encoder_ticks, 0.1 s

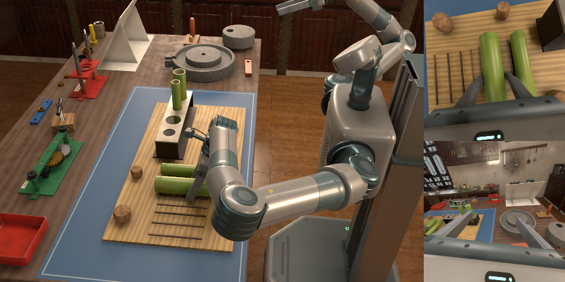R joints 85 131 -37 124 -52 55 13, 309 -539 356, 94 14 -31, 6 -97 -25, 128. L joints 112 45 -100 130 -96 83 87, 544 193 31, 37 1 -93, 3 -100 0, 71. Torso joints 439. Base. Camera 335 1169 996, 12 -78 -61, -99 -14 0
3019,3542,1621,3457,1458,2671,2191,128,3325,2561,915,3526,956,2996,3033,71,439,0,0,2048

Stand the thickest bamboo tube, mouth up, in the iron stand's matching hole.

3019,3542,1621,3457,1458,2670,2191,128,3325,2560,915,3524,957,2997,3031,31,439,0,0,2048
